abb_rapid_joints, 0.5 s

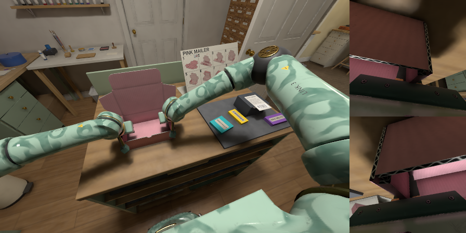R joints 106 25 -125 105 68 -67 119, 550 -122 885, 54 -1 -84, 2 100 0, 10. L joints 81 30 -94 105 68 -90 108, 541 103 882, 52 -1 -85, 2 100 1, 9. Torso joints 314. Base. Head -18 47. Camera 148 -25 1349, 65 -21 -73, -31 -95 0
T_ROB_R: MoveAbsJ [105.7,24.9,-125.2,105.1,68.5,-67.3,119.1], vmax, fine, tool0;
T_ROB_R: g_MoveTo 9.8;
T_ROB_L: MoveAbsJ [81.2,30.3,-94.1,105.1,67.9,-90.4,108.3], vmax, fine, tool0;
T_ROB_L: g_MoveTo 8.9;
Set_torso [313.6];
Set_base [0.0,0.0,0.0];
Set_head [-18.1,47.0];

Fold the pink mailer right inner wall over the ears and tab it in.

T_ROB_R: MoveAbsJ [105.7,24.9,-125.1,104.5,69.6,-66.9,117.8], vmax, fine, tool0;
T_ROB_R: g_MoveTo 8.3;
T_ROB_L: MoveAbsJ [81.3,30.1,-94.0,104.8,68.0,-90.3,108.1], vmax, fine, tool0;
T_ROB_L: g_MoveTo 0.0;
Set_torso [312.2];
Set_base [-0.1,0.0,0.0];
